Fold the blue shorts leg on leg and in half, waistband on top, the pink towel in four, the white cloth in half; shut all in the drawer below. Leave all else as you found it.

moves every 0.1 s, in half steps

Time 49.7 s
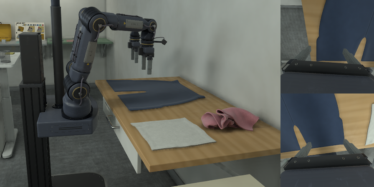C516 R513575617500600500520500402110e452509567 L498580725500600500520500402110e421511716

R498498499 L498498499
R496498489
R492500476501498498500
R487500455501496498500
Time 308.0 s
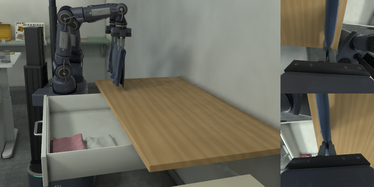C516 R477556674499600500596501528010e400508671 L464556717499600500404499472007e397519748

R487480498499500497500 L487482500
R489486499 L491486500
L495490502
L496496503
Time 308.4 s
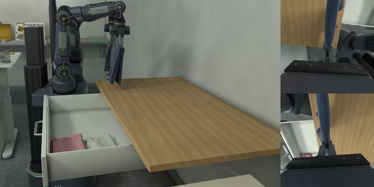C516 R475554673500600500596500528010e398508670 L463554716499600500404499472007e396519748

hold
hold
hold
hold
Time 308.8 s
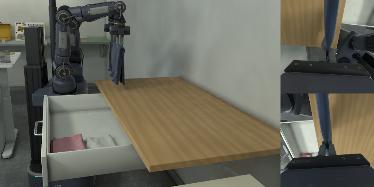C516 R475554673500600500596500528010e398508670 L463554716499600500404499472007e396519748

B498499500
B490497500
B478495500
B465492500
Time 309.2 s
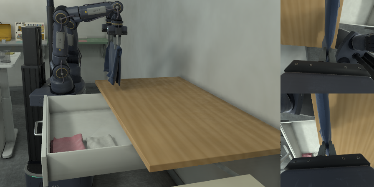C516 R470554672500600500596500528010e393508669 L457554715499600500404499472007e391519747

B454488500
B447486500
B442485500
B438484499
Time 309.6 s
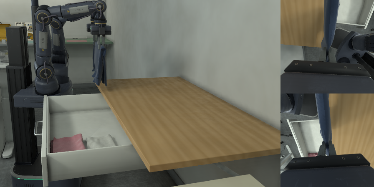C516 R446554665500600500596500528010e371508663 L433554708499600500404499472007e369519741

B437484499
B440485500
B447486500
B453488500
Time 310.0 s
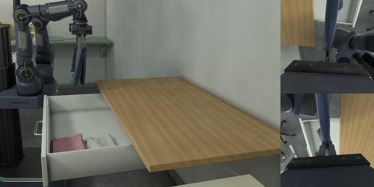C516 R421554658500600500596500528010e346508656 L409554701499600500404499472007e344519734

B463491500
B476494500
B488497500
B496495500
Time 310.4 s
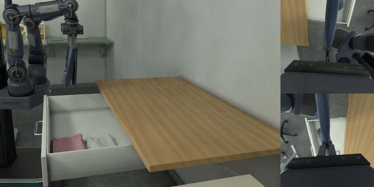C516 R412554656501600500596499528010e335508653 L399554699500600500404500472007e333519731

B499486499
B499474500
L496498494501500498500 B497462500
B496453500
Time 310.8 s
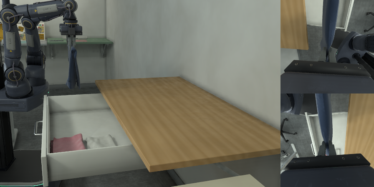C516 R412554643500600500596500528010e334508643 L399554686500600500404500472007e332519720

B496444500
L497498501 B495438500
B495437500
B495438500
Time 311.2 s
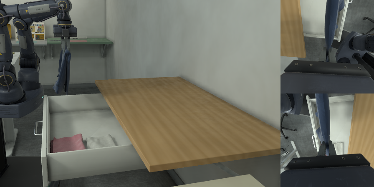C516 R410554616500600500596500528010e332508617 L397554659500600500404500472007e330519695

B495440500
B495443500
B496451500
B497462500
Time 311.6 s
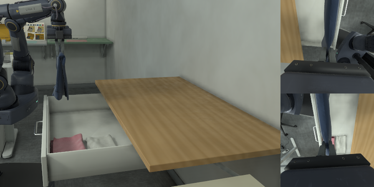C516 R408554593500600500596499528010e331508593 L396554636500600500404500472007e329519671

B498474500
B499486500
hold
hold
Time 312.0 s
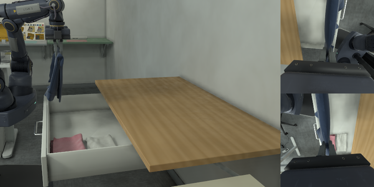C516 R408554589500600500596500528010e331508586 L396554632500600500404500472007e328519664

hold
hold
hold
hold
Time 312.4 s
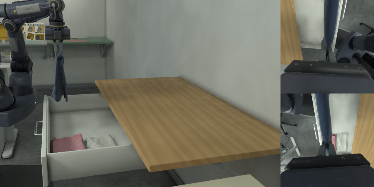C516 R408554588500600500596500528010e331508586 L396554631500600500404500472007e328519664

hold
hold
hold
hold
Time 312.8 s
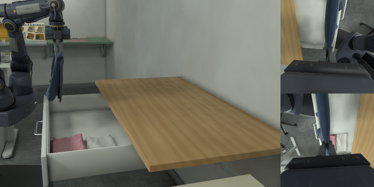C516 R408554588500600500596500528010e331508586 L396554631500600500404500472007e328519664

hold
hold
hold
hold
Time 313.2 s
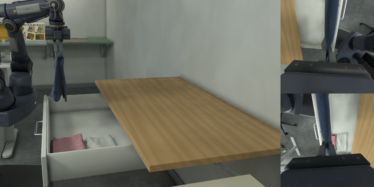C516 R408554588500600500596500528010e331508586 L396554631500600500404500472007e328519664

hold
hold
hold
hold
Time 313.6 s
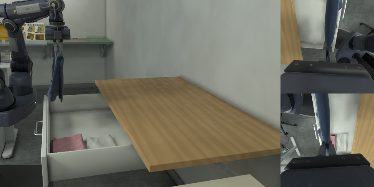C516 R408554588500600500596500528010e331508586 L396554631500600500404500472007e328519664

hold
hold
hold
hold
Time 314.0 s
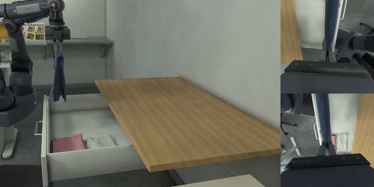C516 R408554588500600500596500528010e331508586 L396554631500600500404500472007e328519664

hold
hold
hold
hold
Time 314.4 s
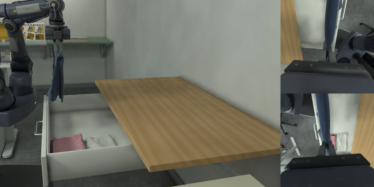C516 R408554588500600500596500528010e331508586 L396554631500600500404500472007e328519664

hold
hold
hold
hold
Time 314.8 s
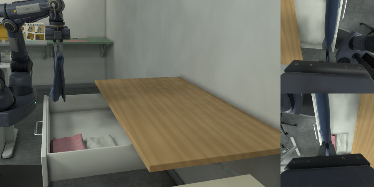C516 R408554588500600500596500528010e331508586 L396554631500600500404500472007e328519664

hold
hold
hold
hold
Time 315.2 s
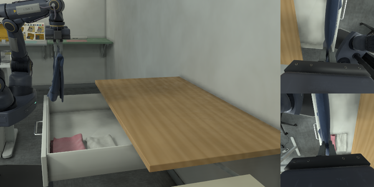C516 R408554588500600500596500528010e331508586 L396554631500600500404500472007e328519664

hold
hold
hold
hold
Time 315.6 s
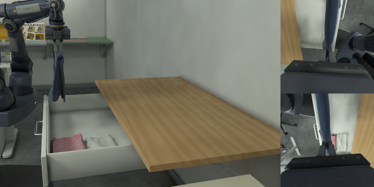C516 R408554588500600500596500528010e331508586 L396554631500600500404500472007e328519664

hold
R503502504 L503502504
R509506504 L509506504
R515512505 L514512507
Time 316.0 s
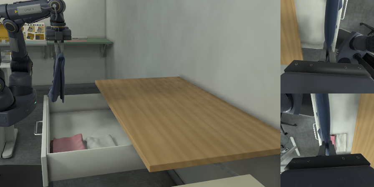C516 R410555589500600500596500528010e332508586 L397555632500600500404500472007e329519663

R519516507 L519518507
R521520508 L521522508
R522522509 L521526508
R518526509 L518526509
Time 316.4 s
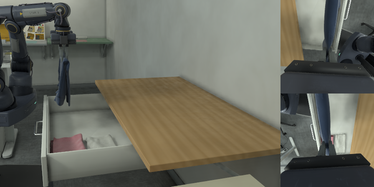C516 R415560590500600500596500528010e336509588 L402560633500600500404500472007e332520662

R514526507 L514526507
R509528504 L509528504
R505530503 L504530504
R501530503 L501532503
